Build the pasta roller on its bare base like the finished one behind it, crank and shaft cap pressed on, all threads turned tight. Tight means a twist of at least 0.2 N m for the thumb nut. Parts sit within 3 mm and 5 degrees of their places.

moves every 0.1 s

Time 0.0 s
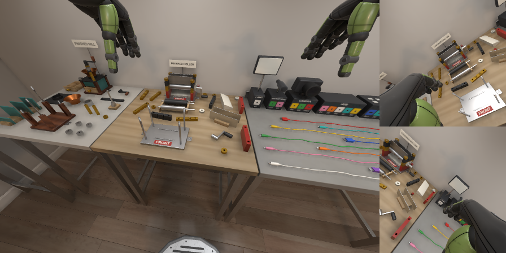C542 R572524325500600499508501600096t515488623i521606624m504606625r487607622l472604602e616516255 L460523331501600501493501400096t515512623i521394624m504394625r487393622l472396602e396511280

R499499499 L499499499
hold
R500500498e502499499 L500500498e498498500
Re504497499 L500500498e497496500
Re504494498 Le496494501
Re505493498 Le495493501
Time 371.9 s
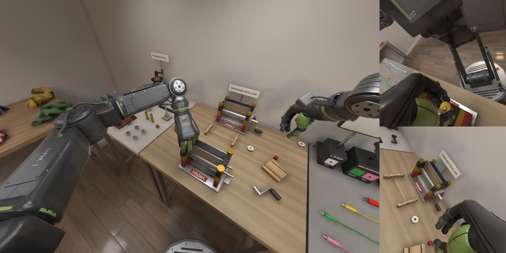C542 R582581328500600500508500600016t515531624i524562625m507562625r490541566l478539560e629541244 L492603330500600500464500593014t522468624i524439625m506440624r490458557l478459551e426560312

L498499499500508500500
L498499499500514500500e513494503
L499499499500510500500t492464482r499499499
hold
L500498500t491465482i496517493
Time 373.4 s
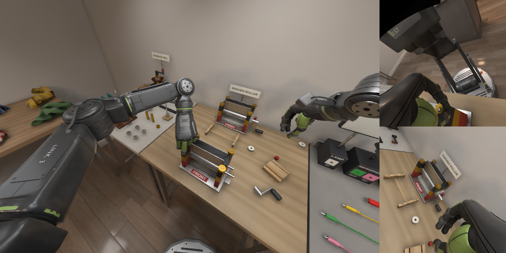C542 R583581328500600499508501600016t515531624i524562625m507562625r490541566l478539560e630541244 L490603330499600499491501600005t513464622i522453619m508434626r489457556l478458551e433557313

Li501495503
hold
hold
Lt497480491i500498501m497518492
L508498497501500499500t499495499i500502499m499505499
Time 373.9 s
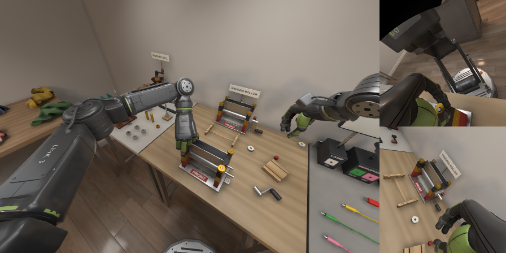C542 R583581328500600500508500600016t515531624i524562625m507562625r490541566l478539560e630541244 L490603330499600499491501600007t514464622i522450622m508434626r489457556l478458551e433557314

L509498497501500498500t500501500i500501499m500499500
L509498498t499503500i500498499m501497500
L508498498t498506500i500492501m500494500r500500501l500500501
Lt499515500i501479503m499488499r500500503l500502504
Lt500516501i501473504m498490499r501503505l500501503
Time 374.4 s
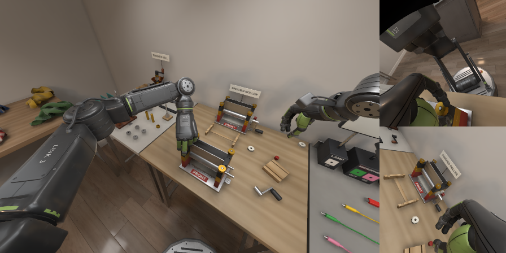C542 R583581328500600499508501600016t515531624i524562625m507562625r490541566l478539560e630541243 L491603331500600500491500600028t514475623i523441622m508424626r490458558l478459553e433557313

Lt501510501i501470504m498498499r500502506l501502505
Lt501503501i500485502r500501503l501500503
Li500500501r500500502l500500503
Li500506500m500502500r500500502l500500502
Lt500499500i500506500
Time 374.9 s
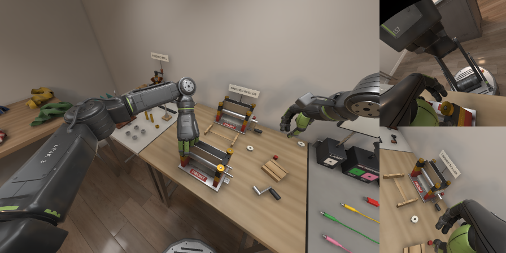C542 R582581328500600500508500600016t515531624i524562625m507562625r490541566l478539560e629541244 L492602330500600500491500600042t515481624i524424625m507425625r490460563l478460558e433557314

Li500503500r500500502l501500501
Lr500500502l501500501
L500499498501499500500r500500502
L499499499501496500500
L498499499500492500500l500501501
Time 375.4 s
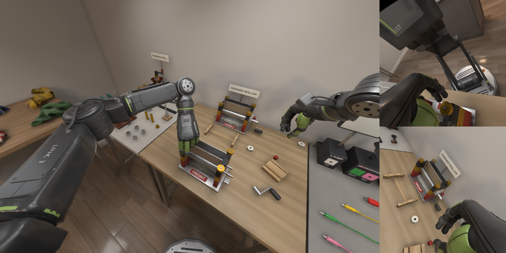C542 R582581328500600500508500600016t515531624i524562625m507562625r490541566l478539560e629541244 L492602330500600501486499599040t515481624i524426625m507426625r490460566l479460559e432557314

L498499499500487500500
L499499499500484500500
L499499499500483499500
L499499499500483499500
L499499499500483500500e485498496
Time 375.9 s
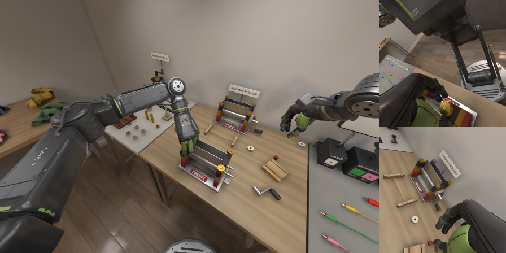C542 R583581328500600500508500600016t515531624i524562625m507562625r490541566l478539560e629541244 L492602330500600500457500590040t515481624i524426625m507426625r490460566l478461560e425559312

L499499499500483500500
L499499499500483500500
L499499498500483499500
L499499499500483499500
L498499499500483500500
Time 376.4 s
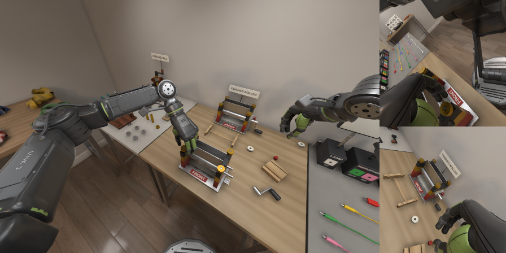C542 R583581328500600499508500600016t515531624i524562625m507562625r490541566l478539560e629541244 L492603330500600500430500572040t515481624i524426625m507426625r490460566l479461560e417559310

L499499499500484500500
L499499499500486500500e489497496
L499499499500489500500
L499499498500493500500
hold
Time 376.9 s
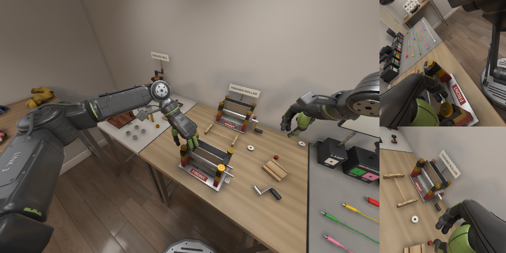C542 R583580328500600500508500600016t515531624i524562625m507562625r490541566l478539560e629541244 L492602330500600500417500556040t515481624i524426625m507426625r490460566l479461560e411557308

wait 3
L499499499
hold
L498499499
hold
hold
L499499500501500499500t500498500i500503500m500502500
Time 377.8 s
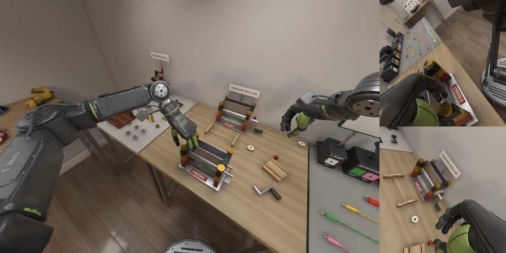C542 R583580328500600500508500600016t515531624i524562625m507562625r490541566l478539560e629541244 L492602330500600500417500556040t515481624i524426625m507426625r490460566l479461560e411557307

Lt500495500i500505500m500504500
L499499499i500505500m500504500
Lt500496500i500505500m500504500
Lt500496500i500505500m500504500
Lt500496500i500505500m500504500
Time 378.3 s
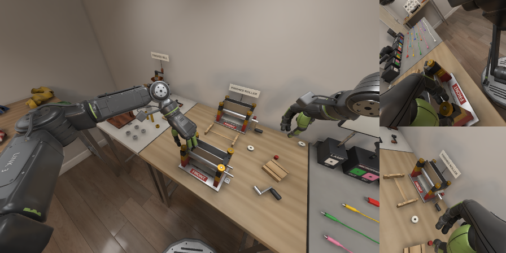C542 R583580328500600500508500600016t515531624i524562625m507562625r490541566l478539560e629541244 L492602330501600501417500556027t515475624i524433626m507432625r490460566l479461560e410557307

Lt500496500i500505500m500504500
Lt500496500i500506500m500504500
Lt500496500i500503500m500504500
L499499499500501500500t500501500i500500499m500504500
L499499499500507500500t500501500m500505500
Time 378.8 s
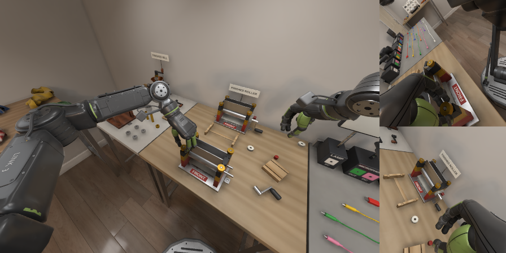C542 R583580328500600500508500600016t515531624i524562625m507562625r490541566l478539560e629541244 L492602330501600501418500557021t515472625i524436626m507437625r490460566l479461560e411557307

L499499499500513500500t501492498i499507498m500503499
L498499499500515500500t502476492i498514496m499509495r500500498l501499498
L498500499500516500500t503469488i497518495m499512493r500500497
L498499499500516500500m499512494l501500497
L499499499500516500500t503469487i497519493m500513494r500500497l501500497e515495505
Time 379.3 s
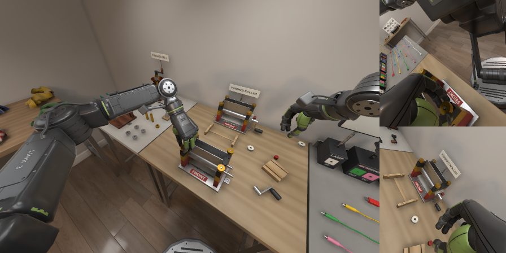C542 R583580328500600499508501600016t515531624i524562625m507562625r490541566l478539560e629541244 L492602330501600500438500579016t517469624i524437626m505439624r490460563l479461557e417559310

L499499499500516500500t502466484i497522491m500515492r500500497
L498499498500516500500t501463482i496524490m500516492l500500498
L498498498500516500500r500500497l500500498
L497498498501516501500t498464482l500500498
L497498498501510500500r500499497l500499498
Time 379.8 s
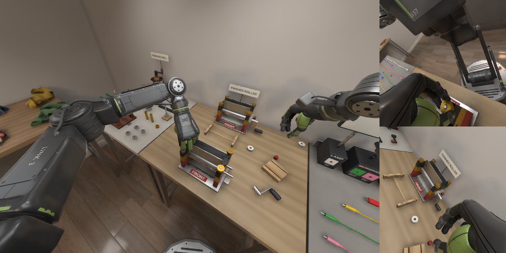C542 R582581328500600499508501600016t515531624i524562625m507562625r490541566l478539560e628541244 L492602330501600501463499593014t522468624i525437626m505441624r490460559l479460554e425558312

L497498498500504500500
Lt494464482r500499498l500499498
hold
Lt493464482r500499499l500499499
Rt500496502i500506502m499497497
Rt499483503i498520503m498486485 Lt492464482r499498499
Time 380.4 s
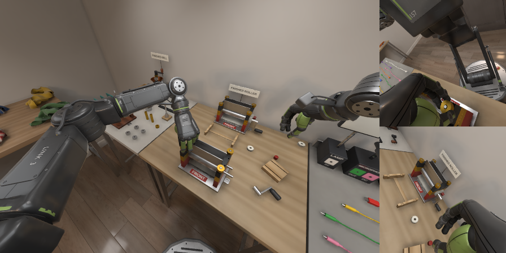C542 R582580328500600500508500600019t515529625i524566627m506560624r490541566l478539560e628541244 L492602330501600500464500593013t522468624i525437626m505441624r490458557l478459551e425558312

Rt500468502i495533501m499482468
Rt500463498i495535497m500488460 Lt491464482i494524489m500514493
Rt500472496i494524495m501495469
Ri495511496 L497498498t490464482i497526489m500513493
Rm501498493 Li504528488m501514493
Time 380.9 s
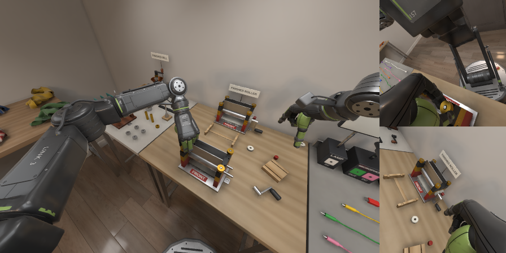C542 R582580328500600500508500600069t515489623i516603625m506543579r490541566l478539560e629541244 L492602330501600500464500593015t521468624i518435626m504441624r490457556l478458551e426558312

Rm500500495 Lt489464482i504529488
L499499499500500500500i498526489
Rm500501498 Li495523490
hold
L499499499i498525489m500514493
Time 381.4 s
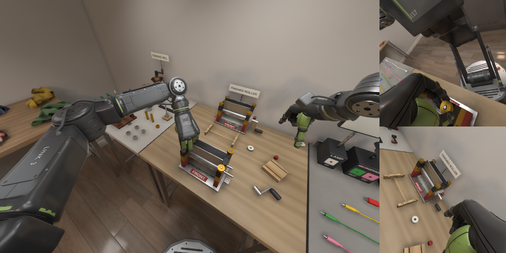C542 R582580328500600500508500600070t515488623i515601625m506544574r490541566l478539560e629541244 L492602331501600500463500593014t519468624i524437626m505441625r490457556l478458551e426558313

L499499499500500500500
hold
hold
hold
R499500499500499500500t501501500i500499500 Lt494465483i500526489
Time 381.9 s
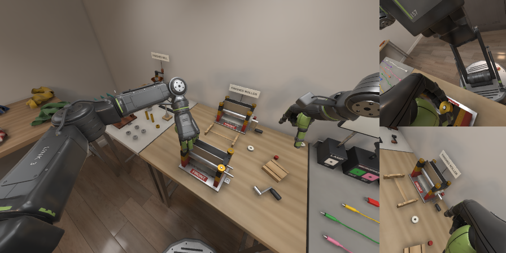C542 R583580328500600500508500600069t515488623i515601625m506544574r490541566l478539560e629541244 L492602331500600500462500593015t518468624i520436626m504440625r490457556l478458551e426558313

R493501499500496500500t501511501i500489500 L499499499t494483494i501513496m501507497
R487503498500492500500t500515501 L498499499501502500500t500501500i501500500m500499500
R481505498500488500500t500515501i500493499 Lt500502500i501498500m500497500
R476507498500485500500t500513500i500491499 Lt499504500i499496500m500495500
R472508497500483500500t500513500i500488500 Lt498510499i499491499m500489500r500501502l500501502
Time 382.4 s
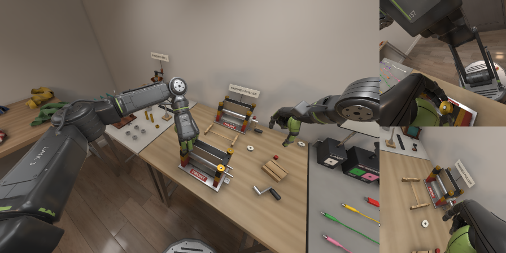C542 R573584327500600499487501599043t515507624i515586625m506544574r490541566l478539560e628541246 L491602330500600501464499593023t518472624i520432626m504436625r490457556l478458551e426558313

R472508497500482500500t500513500i500488500 L498496499t497510500i502490499m501488500r500501504l501503503
R472509497500482500500t500507500 L500486499500498499500t497506500i503496499m502492500r501503505l501502505
R473508498501482500500t500504500i500496500m500500499l501500499 L500477500500495499500i503501500m502498500r500501506l500501503
R473508497500482501500i500496500m500500499l501500500e495497513 L493476501500490500500t499499500r500500504l500500502
R473508497500482501500t500502500m500500501e494496514 L485480502500485500500r500499503l500500502
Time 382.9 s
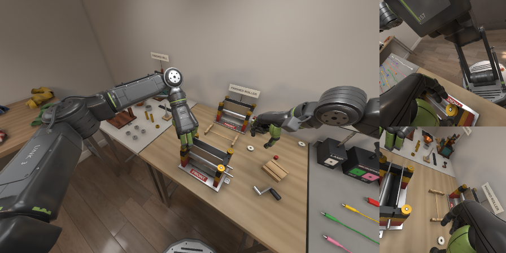C542 R559589326500600499454501589027t515517624i515575625m506544574r490541566l479539559e626540252 L490594331501600501454499589037t515479624i523428625m506427625r490459563l478461556e423555312

R472509498500482500500t500499500i500499500m500500501 L479486502500482500500r500500502
R472509497500483500500t500505499i500494499m500500499l500500499 L476492502499481500500r500500502l501500502
R472508497500483500500t500503500i500499500m500500499l499500500 L475494502500481500500l501500502e469496487
R473509498500483500500t500505500i500495500l500500499 L476495502500481500500r500500501
R475508498500483501500t500499500i500501500m500500501l500500501 L476494502500481500500l500500501
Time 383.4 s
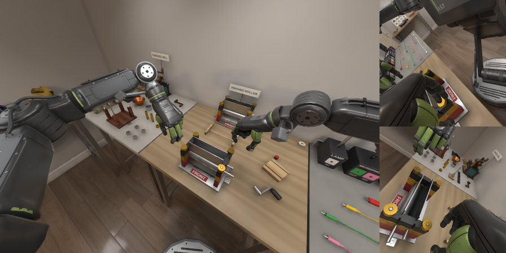C542 R544594326500600499427501569021t515521624i515571625m506543573r490541566l479539559e622539262 L478589333500600501425500567036t515479624i523428625m506428625r490459566l479461559e407552305

R477507497501485501500t500499500i500502500e491499517 L476494503500481500500
R482505498501488500500t500499500 L476494503500481500500
R488504498500492500500 L476495502500481500500
R494502498 L476495502500481500500
R498499498500499500500 L476494503500481500500
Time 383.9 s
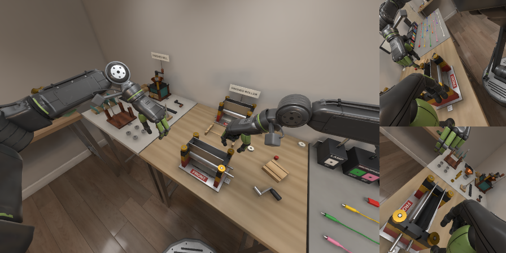C542 R537598325500600499417500556023t515520624i515574625m506543574r490541566l479539560e619540268 L464587335500600501406500535036t515479624i523428625m506428625r490459566l479461559e393552295

L476493503500481500500
L477494502500481500500
L477494502500481500500
L476494503500481500500
L477494503500482500500e484495479
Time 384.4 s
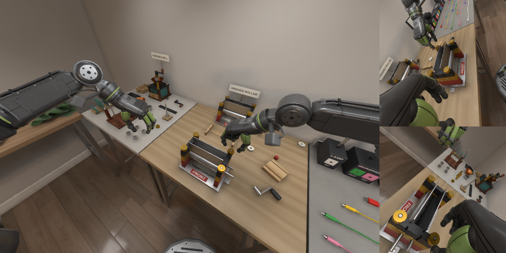C542 R537597325500600499417501556023t515520624i515574625m506543574r490541566l479539560e619540269 L451584337501600500400501499036t515479624i523428625m506428625r490459566l479461559e382552284

L477494503500482500500
R501499499 L477494502500481500500
L477494502500481500500
L477494502500481501500
L477494503500481501500
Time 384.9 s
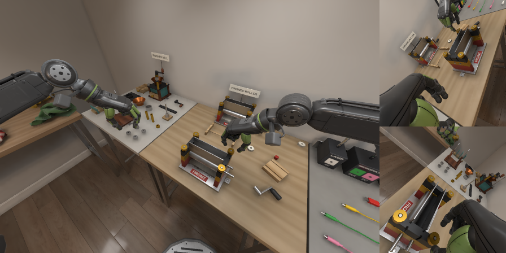C542 R538597325500600499417501556023t515520624i515574625m506543574r490541566l479539560e619540269 L438581339500600500407500463036t515479624i523428625m506428625r490459566l479461559e375550273

L478494503500482500500
L479495502500483500500
L484496501500487500500
L490496501500491500500
L495497500
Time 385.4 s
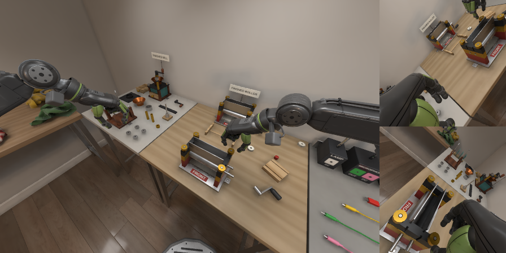C542 R538597325500600499417501556023t515520624i515574625m506543574r490541566l479539560e619540269 L429579340501600500419501441036t515479624i523428625m506428625r490459566l479461559e371551266

hold
hold
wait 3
R502499499 L503499499
hold
hold
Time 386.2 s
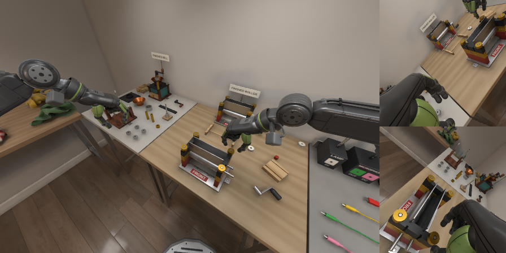C542 R538597325500600499417501556023t515520624i515574625m506543574r490541566l479539560e619540268 L429579340501600500419501441036t515479624i523428625m506428625r490459566l479461559e371550266

hold
R500506499
R500513499
R501514499
R501512499
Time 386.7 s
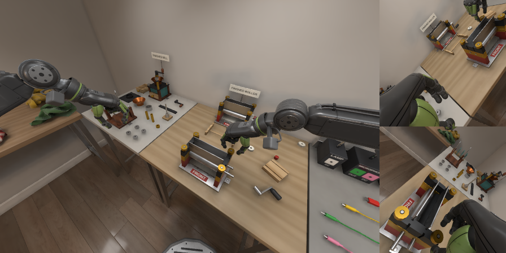C542 R538602325500600499417501556023t515520624i515574625m506543574r490541566l479539560e619542269 L429580340501600500419501442036t515479624i523428625m506428625r490459566l479461559e371551266

R501507499
hold
hold
Rt500505500i500496500
R500498500
R500498500501500501500i500496500
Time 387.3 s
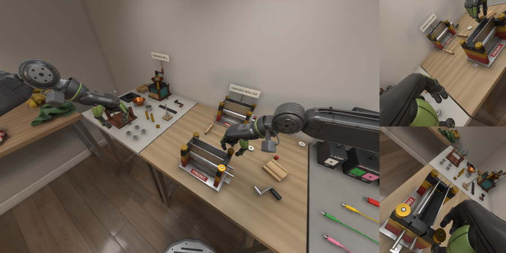C542 R538604325500600499417501556019t515524624i515571625m506543574r490541566l479539560e619543269 L429579340501600500419501442036t515479624i523428625m506428625r490459566l479461559e371550266

Rt500504500i500496500
R501499499i500496500
Rt500503500i500496500
Rt500499500i500496500
R500499499500502500500i500496500
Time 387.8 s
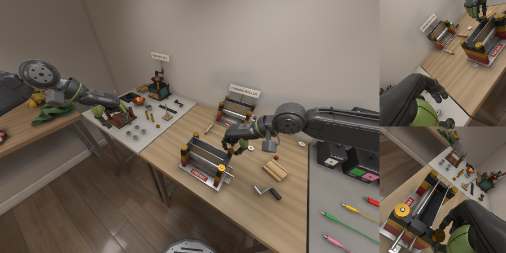C542 R538603326499600500417499556013t515526624i516566625m506543574r490541566l479539560e620543269 L429579340501600500419501442036t515479624i523428625m506428625r490459566l479461559e371550266

R500499499500507500500i500495500
R500499499500513500500t500508498i500493498m500500499r500500499l500500499e498491500
R501499498500516500500t501517496i502486495m500500497r500500497l500500497 L501498498
R501499498500516500500t501514497i502489496l501500497
R501499499500516500500t502513497i502489496m500500497r500500497
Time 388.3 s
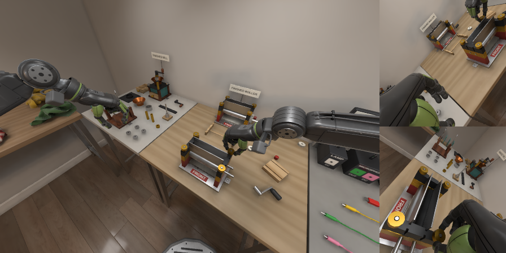C542 R538603326500600500432500573010t514528624i516563625m506544572r490541563l479539558e619540269 L430579340501600500419501442036t515479624i523428625m506428625r490459566l479461559e371550266

R500499499500516500500i501488496m500500497r500500497l501501497
R500499499500516500500i501488496m500500497
R501499499500515500500t505514497m500500497r500500497
R501499499501509500500t506516496i502486496m500500497r500500497l500500498
Rt507518495i503484495m500500497l500500498
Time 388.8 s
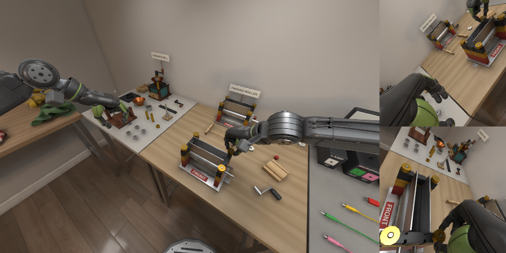C542 R538603326500600501453499588009t512528624i516562625m506544568r491541559l479540554e618540271 L430579340501600500419501441036t515479624i523428625m506428625r490459566l479461559e371550266

R501499499500501500500t508521493i503482493m500500497r499501497l500500498
Rt508523492i503480492m500500497l500501498
R500499498500501500500t508522493
R500499498500507500500m500501498r500501499
R501499499500513500500
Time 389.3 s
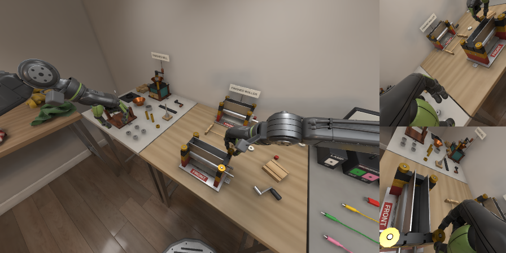C542 R538603326500600501457500590009t512529624i517562625m507544564r490541557l478541552e617540271 L429579340501600500419501442036t515479624i523428625m506428625r490459566l479461559e371550266

R501499498500516500500
R501499498500516500500t510522492r500501499l500501499e490495510
R501499499500516500500
R501499499500516500500t513522493i501481493
R501499499500510500500
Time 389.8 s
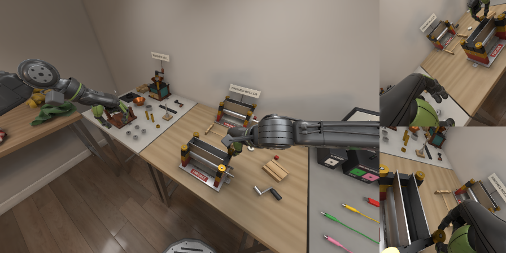C542 R538604326500600500485500599009t509529623i517562625m507545563r490543556l478542551e614538276 L430579340501600500419501442036t515479624i523428625m506428625r490459566l479461559e371550266

Rt515522493
hold
hold
Rt515523492i503482493 L501499499
R501499498500502500500
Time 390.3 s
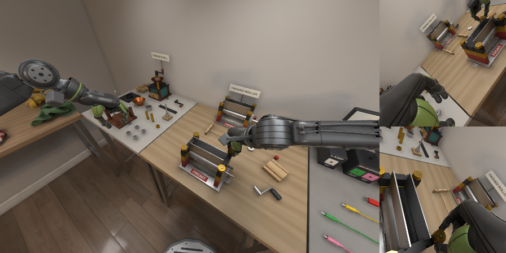C542 R538603326500600500487500599009t511529624i515562625m507545563r490543556l478542551e613538276 L430579340501600500419501442036t515479624i523428625m506428625r490459566l479461559e371550266

R500499498500508500500
R500499499500513500500
R500499499500510500500
hold
Rt515524492
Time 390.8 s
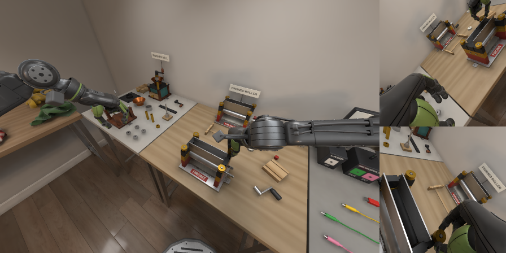C542 R538603326500600500500500600010t511529624i516562625m507545563r490543556l478542551e611538279 L429580340501600500419501442036t515479624i523428625m506428625r490459566l479461559e371551266

hold
Rt512518495i501486496 L503499498t500501500i501499500m501499500
Rt504506499i500495499 L512499495
Rt500499500i500501500 L523500491500502501500
Rt500497500i500503500 L536501487501504501500
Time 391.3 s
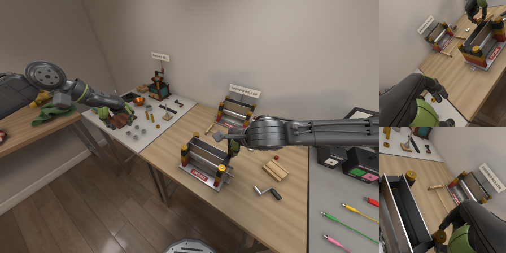C542 R538603326500600500500500600012t510527624i516564625m507545563r490543556l478542551e611538279 L436580338500600500418500443038t515480624i524427625m507427625r490459566l479461559e372550268

R501499499t501495500i500505500 L546501483501505500500e508494515
Rt503493500i500508500m500499505r500500503l500498504 L551501482500505500500
R501497499t504495500m500498507r500499504l500499503 L552501481500505500500
R501488499t503498500m500498508r500498507l501498506 L551503481500505500500
R504477500i499501500m500500506r500499504l500500503 L550502481500505499500e520493527
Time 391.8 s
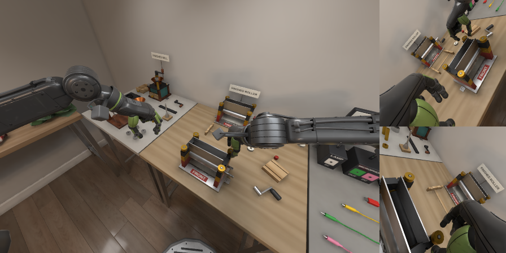C542 R538600326500600500501500600022t514521624i516572625m507542570r490541561l478540555e610537279 L464582328500600501413500451038t515480624i524427625m507427625r490459566l479461559e378548278

R518473501m500501504r500500504l500500503 L550502481500506499500e521491527
R535475500m500501503r500500502l500500502 L551501481500506500500
R546479500r500500502e529502459 L552501481500505500500
R550482501500499500500r500500502e527505457 L552502482500505500500
R551483502r500500502l501500501 L551503482500505500500
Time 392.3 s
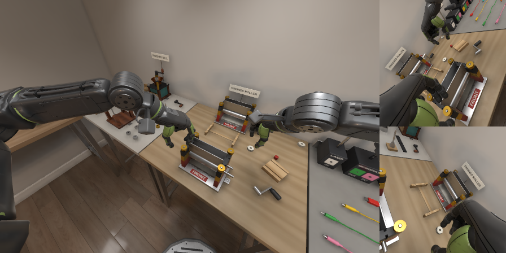C542 R559588327500600500500500600022t514521624i515572625m507543574r490541565l478540558e622536261 L492583319499600500408500461038t515480624i524427625m507427625r490459566l479461559e393542295

R550484502 L549504483501505499500
R547484502r500499501 L548508483501505499500
R543484502l500499501 L546512483500505500500e543496522
R534487501 L543518484500505500500
R522491500 L537521486501504499500
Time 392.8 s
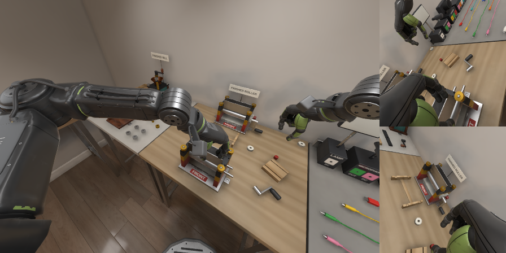C542 R582581328500600500500500600022t514521624i515572625m507543574r490540566l479539559e629543245 L518590311499600501405499470038t515480624i524427625m507427625r490459566l479461559e416541309

R510495500 L527519489500503499500
L517513492500502499500
L507506496
L501501498
hold
